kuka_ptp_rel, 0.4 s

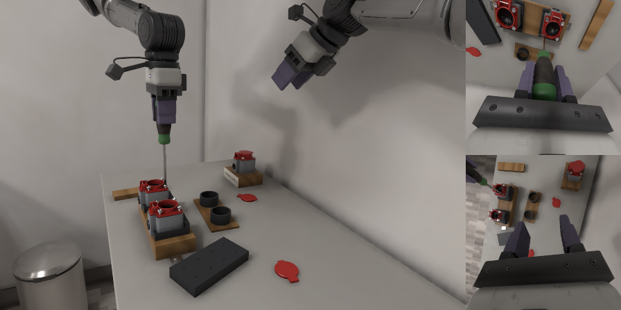R joints -19 37 -16 132 50 -62 -34, 294 -175 346, 29 60 -74, 91 -42 1, 50. L joints 57 22 -125 123 37 -73 -104, 198 75 255, 0 -1 -100, 68 74 -1, 29. Torso joints 691. Base. Camera -353 -271 372, 91 30 -30, 33 -94 4

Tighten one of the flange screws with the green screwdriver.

R: PTP_REL {A1 0.06, A2 -0.07, A3 -0.07, A4 -0.07, A5 -0.04, A6 0.01, A7 -0.02}
L: PTP_REL {A1 -2.39, A2 2.34, A3 4.01, A4 1.50, A5 -0.08, A6 -3.22, A7 9.15}
L: GRIP(0.0)
